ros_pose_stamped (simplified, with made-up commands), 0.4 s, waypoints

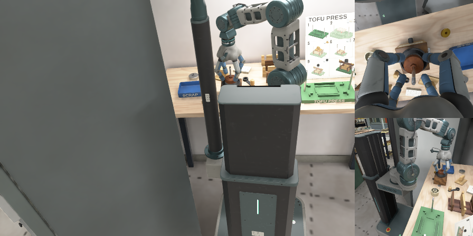R 375 152 125, 0 0 -100, 79 62 0, 65, tips 0 -42 157, 42 0 158, 0 42 158, -42 0 157. Base. Camera -867 -30 891, 73 29 -62, 24 -96 -17
pose: {position: {x: 0.3748, y: 0.1518, z: 0.1253}, orientation: {x: -0.437, y: -0.900, z: 0.001, w: 0.002}}
gripper: {position: 0.0645}
thumb: {thumb_x: 0.0000, thumb_y: -0.0419, thumb_z: 0.1572}
index: {index_x: 0.0420, index_y: 0.0000, index_z: 0.1576}
middle: {middle_x: 0.0000, middle_y: 0.0416, middle_z: 0.1575}
ring: {ring_x: -0.0421, ring_y: 0.0000, ring_z: 0.1572}
base: {forward: 0.0000, left: 0.0000, turn_left: 0.000}

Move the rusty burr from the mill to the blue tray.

pose: {position: {x: 0.3755, y: 0.1509, z: 0.1097}, orientation: {x: -0.437, y: -0.899, z: -0.001, w: 0.002}}
gripper: {position: 0.0625}
thumb: {thumb_x: 0.0000, thumb_y: -0.0399, thumb_z: 0.1572}
index: {index_x: 0.0395, index_y: 0.0000, index_z: 0.1575}
middle: {middle_x: 0.0000, middle_y: 0.0391, middle_z: 0.1575}
ring: {ring_x: -0.0402, ring_y: 0.0000, ring_z: 0.1571}
